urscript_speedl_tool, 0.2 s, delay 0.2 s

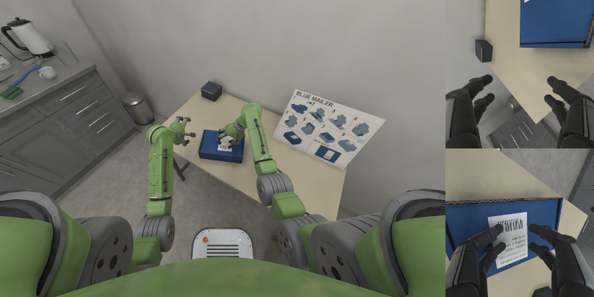R 12 678 475, -43 90 6, -89 -43 13, 43, tips 18 -35 149, 18 23 147, -18 23 147, -18 -34 149. L -193 617 501, 9 71 70, -11 71 -70, 92, tips 18 54 147, 18 -54 147, -18 -54 147, -18 54 147. Base. Head 0 57. Camera 1588, 0 84 54, 100 0 0

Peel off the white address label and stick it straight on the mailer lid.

speedl(in_tool([0.022, -0.177, -0.160, -0.03, 0.03, -0.32]), a=5) # right
rq_move(75) # right
set_thumb([0.000, 0.012, 0.010]) # right
set_index([0.000, 0.056, 0.001]) # right
set_middle([0.000, 0.059, 0.001]) # right
set_ring([0.000, 0.022, 0.008]) # right
speedl(in_tool([0.003, 0.000, -0.005, 0.00, 0.00, 0.00]), a=5) # left
rq_move(69) # left
set_thumb([0.000, 0.000, 0.000]) # left
set_index([0.000, 0.000, 0.000]) # left
set_middle([0.000, 0.000, 0.000]) # left
set_ring([0.000, 0.000, 0.000]) # left
set_base([0.000, 0.000, 0.00])
set_head([0.00, 0.00])
